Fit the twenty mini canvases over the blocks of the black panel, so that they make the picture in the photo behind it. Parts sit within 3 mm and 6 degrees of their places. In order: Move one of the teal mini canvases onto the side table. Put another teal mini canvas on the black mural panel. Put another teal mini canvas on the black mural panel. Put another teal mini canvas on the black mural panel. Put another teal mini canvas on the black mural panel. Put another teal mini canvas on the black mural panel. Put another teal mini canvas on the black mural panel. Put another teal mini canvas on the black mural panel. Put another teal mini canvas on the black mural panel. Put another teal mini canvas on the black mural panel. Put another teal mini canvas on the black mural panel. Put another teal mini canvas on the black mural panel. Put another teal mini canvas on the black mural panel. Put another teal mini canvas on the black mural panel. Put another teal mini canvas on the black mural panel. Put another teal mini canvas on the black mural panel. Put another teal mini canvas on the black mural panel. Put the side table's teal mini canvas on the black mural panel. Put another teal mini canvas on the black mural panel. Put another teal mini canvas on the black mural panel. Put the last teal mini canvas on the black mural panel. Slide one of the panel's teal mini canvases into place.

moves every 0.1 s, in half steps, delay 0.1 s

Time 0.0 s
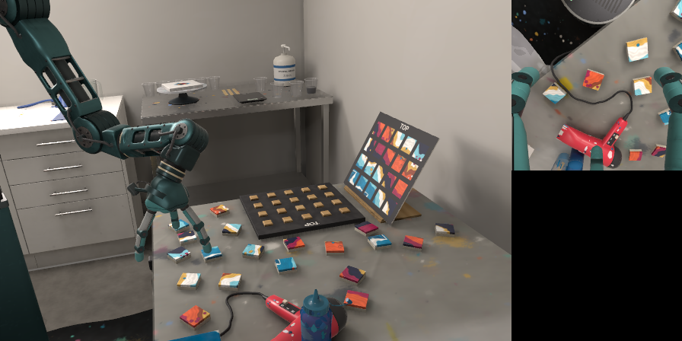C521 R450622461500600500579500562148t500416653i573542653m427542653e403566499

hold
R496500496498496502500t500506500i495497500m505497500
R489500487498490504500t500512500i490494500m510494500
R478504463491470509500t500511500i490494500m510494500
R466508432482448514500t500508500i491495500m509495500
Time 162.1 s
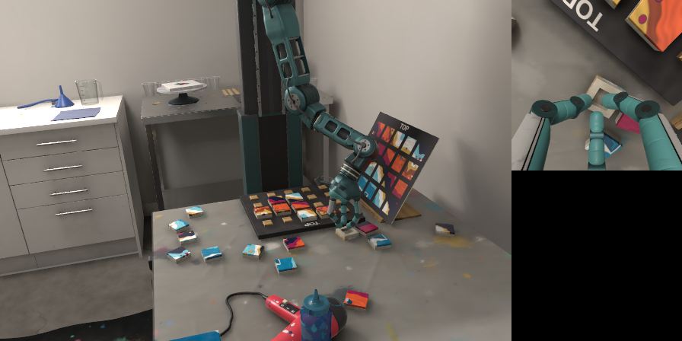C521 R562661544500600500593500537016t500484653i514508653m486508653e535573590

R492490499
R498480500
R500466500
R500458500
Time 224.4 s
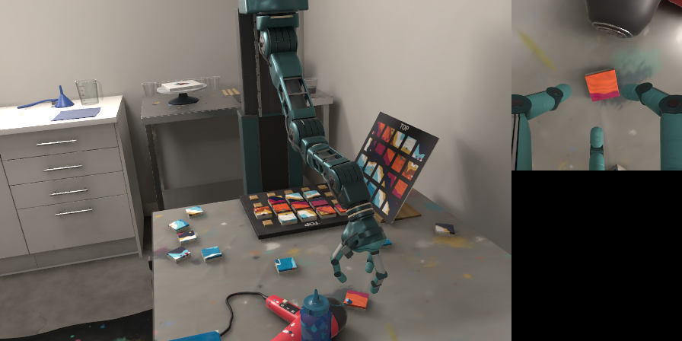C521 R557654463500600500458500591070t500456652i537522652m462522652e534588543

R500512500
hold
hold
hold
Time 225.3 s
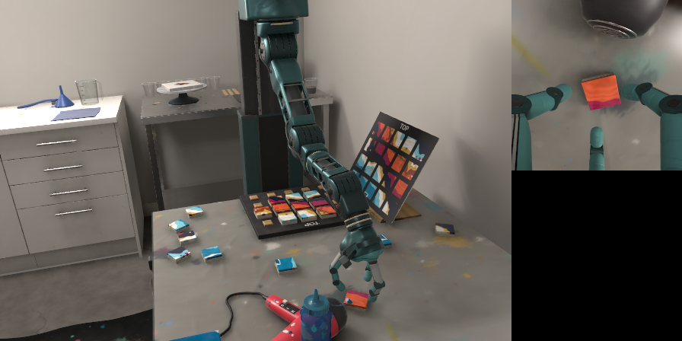C521 R556661463500600501459499591070t500456652i537522652m462522652e534593542

R498538500
R498524500
R500512500
hold
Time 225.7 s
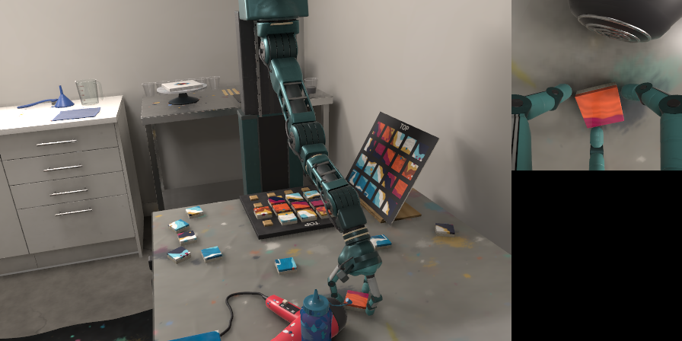C521 R556669463500600501459499591070t500456652i537522652m462522652e534590540

hold
hold
Rt500505500i496498500m504498500
R500498500
Rt500505500i496498500m504498500
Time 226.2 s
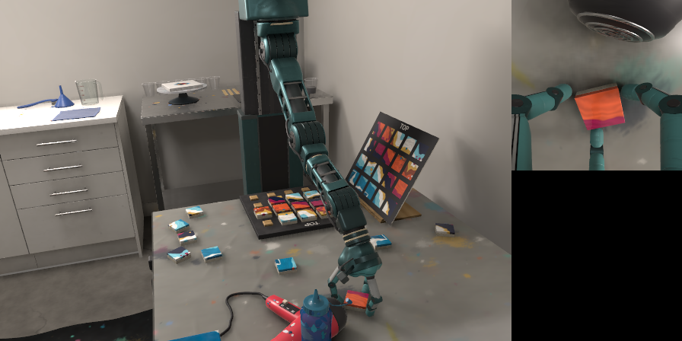C521 R556669463500600500459500591069t500457652i537521652m463521652e534590540

Rt500505500i496498500m504498500
Rt500501500i499499500m502499500
R500498500t500504499i495497499m506497499
R500486500t500506498i492495498m509495498
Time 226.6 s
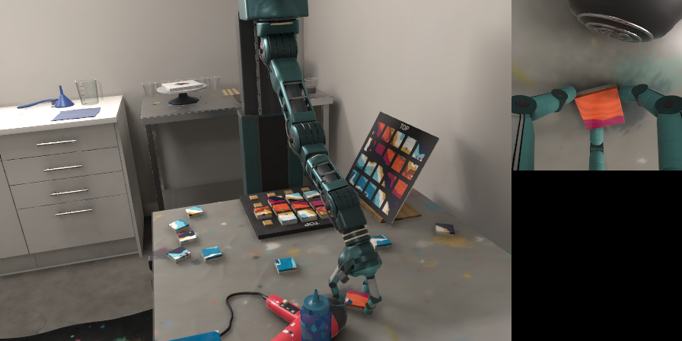C521 R556669463500600500459500591060t500462653i533519652m466519653e534590540

R500472500
R500454500t500507499i492495498
R500444502m508495498
R500444500
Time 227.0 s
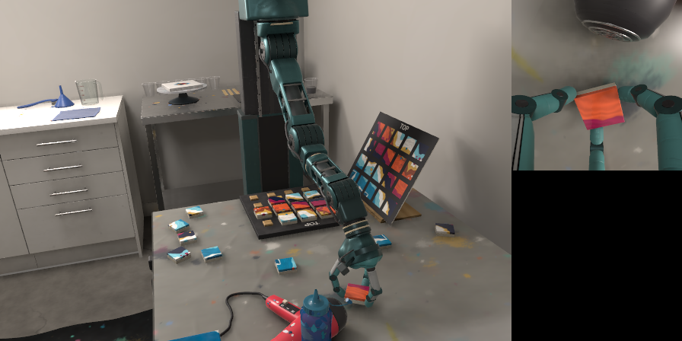C521 R556662463500600500459500591058t500463652i532519652m467519652e534592542

R500456502t500507498
R500474500
R500490500
hold
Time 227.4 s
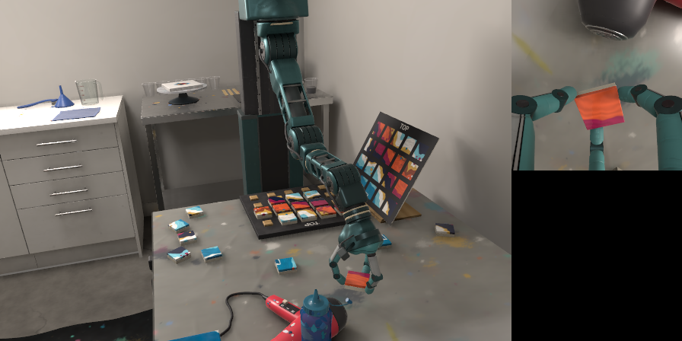C521 R556654463500600500459500591058t500463652i532519652m467519652e533594543

hold
B499500500
B493500500
B481500500
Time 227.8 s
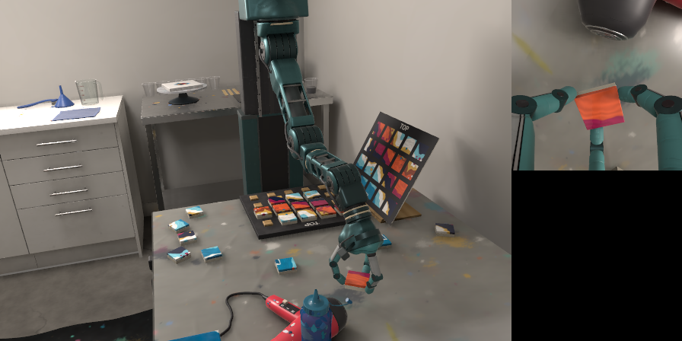C521 R556654463500600500459500591058t500463652i532519652m467519652e533594543

B466500500
B453500500
B444500500
B438500500
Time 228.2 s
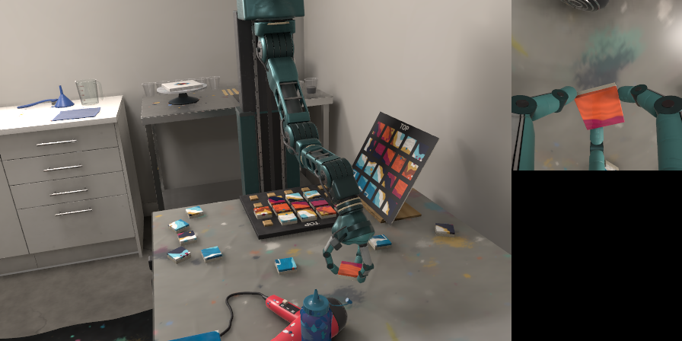C521 R553654478500600501459499591058t500463652i532519652m467519652e531594555

B435500499
B436500499
B441500499
B449500500
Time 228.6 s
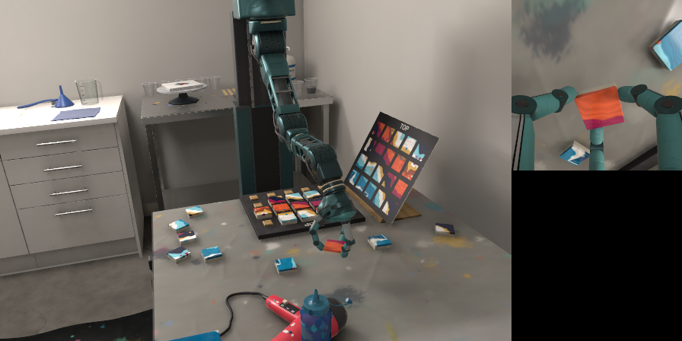C521 R548654504500600500460500591058t500463652i532519652m467519652e526594581

B459500500
B472500500
B487500500
hold
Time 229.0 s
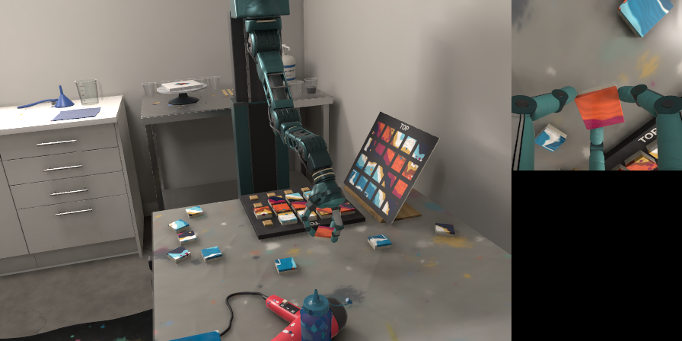C521 R545653519500600500460500591058t500463652i532519652m467519652e523594598

hold
hold
hold
hold
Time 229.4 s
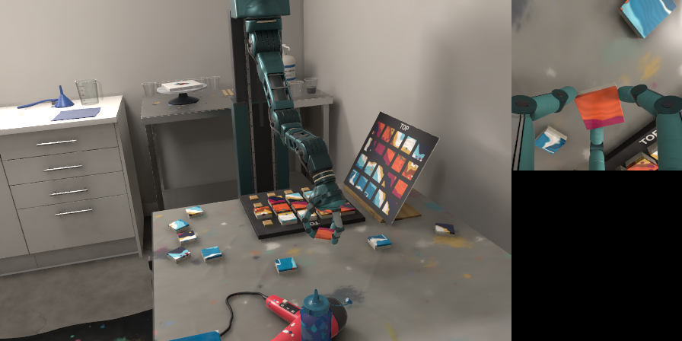C521 R545655518500600501460499591058t500463652i532519652m467519652e523594599

R494498509500498500500
R489500516500496500500
R471502543500490500500
R454500571500484500500
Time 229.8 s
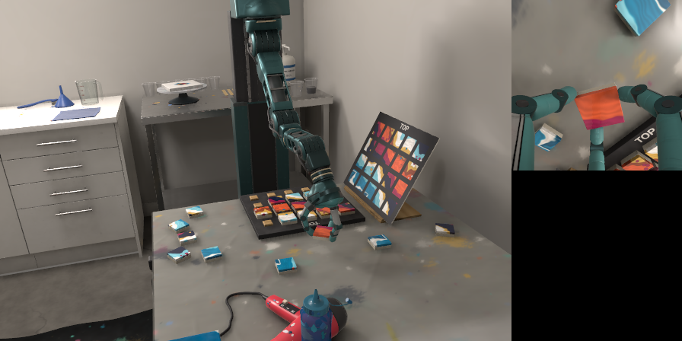C521 R543654521500600500458500591058t500463652i532519652m467519652e522596601

R439500594500480500500
R434498604500478500500
R431500609502476500500
R431500607502474500500
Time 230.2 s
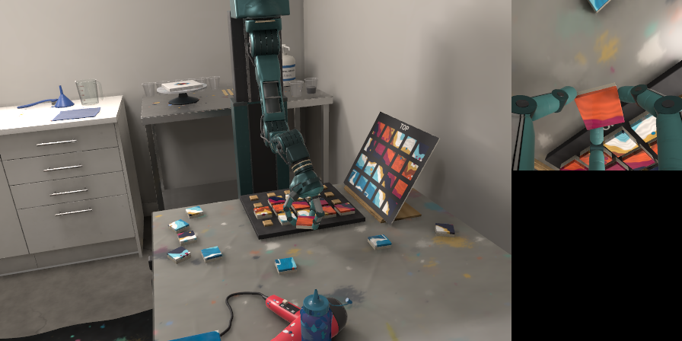C521 R531654540500600499445501584058t500463652i532519652m467519652e514609617

R431500607502474500500
R431500607502476500500
R429498609502476500500
R431498609502476500500
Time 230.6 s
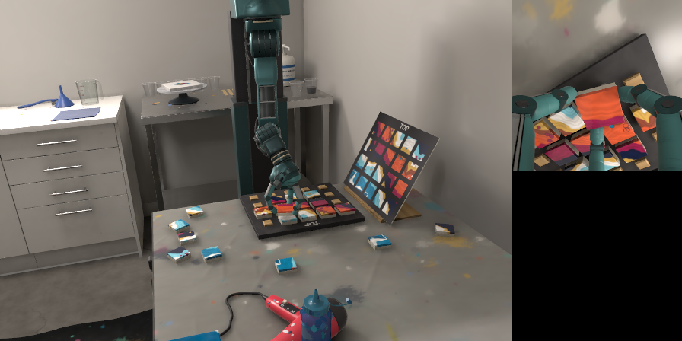C521 R517654562500600499431501573058t500463652i532519652m467519652e508617636

R431500609504476501500
R431500605504476501500
R434500600502476500500
R443500589502480500500
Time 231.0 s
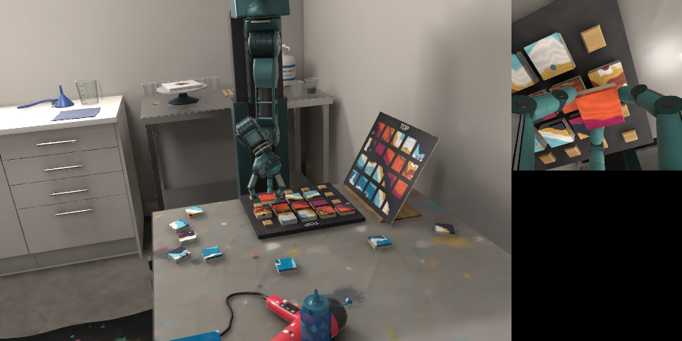C521 R503653584500600499420500560058t500463652i532519652m467519652e506620652

R460502562502486500500
R478502532502492500500
R490502512i493494498m508494497
Ri493494498m508494497
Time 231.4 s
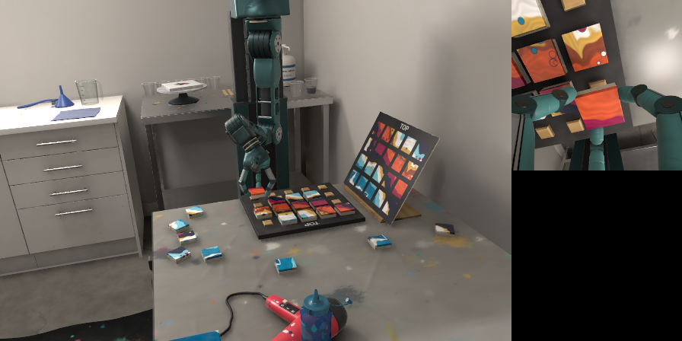C521 R495653595500600499415501553058t500463652i532519652m467519652e508620659

R500500500i493494498
Ri493494498m508494498
R500502500i493494498m508494498
R503516494i493494498m508494498
R504530491i493494498m508494498
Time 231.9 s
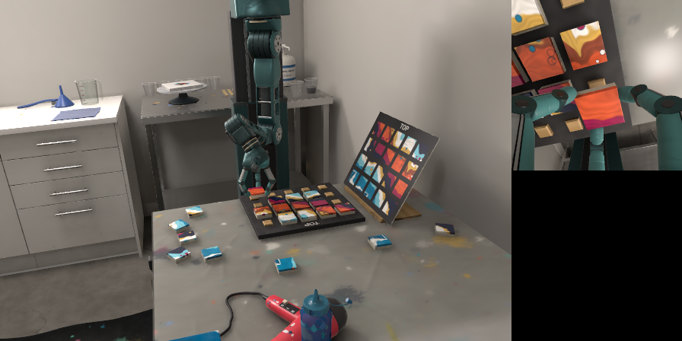C521 R495653595500600500415500553058t500463652i532519652m468519652e508620659

R503538493500502500500i493494498m508494498
R500538498i493494498m508494498
R502532500i493494498m508494498
R500524500i493494498m508494498
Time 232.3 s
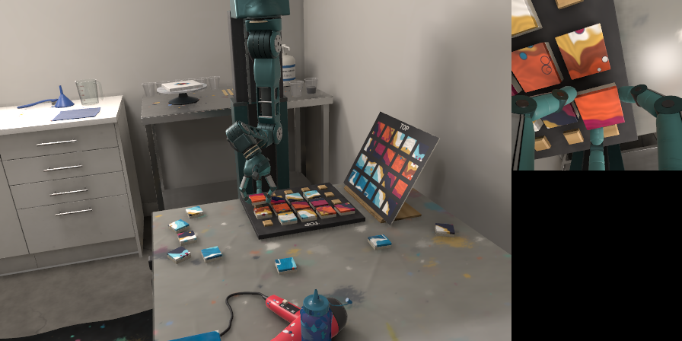C521 R496660594500600500415500553058t500463652i532519652m468519652e509620661

R500516500i493494498m508494498
R500512500i493494498m508494498
R500506500i493494498m508494498
R500502500i493494498m508494498
